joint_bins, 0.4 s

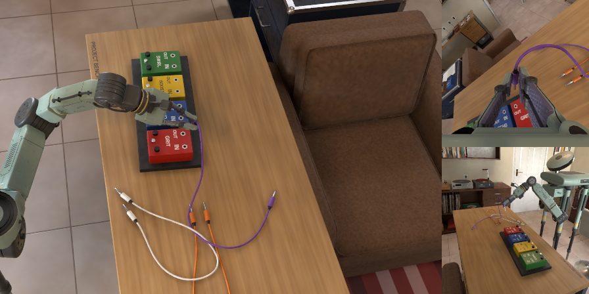R joints -76 89 44 111 -80 -88 -173, 742 181 251, 79 -5 -61, -40 -80 -45, 13. Torso joints 590. Base. Camera 529 -803 1540, 18 56 -81, 97 -22 6

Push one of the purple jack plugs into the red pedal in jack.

184 50 50 140 184 72 132 1 127 128 128 128
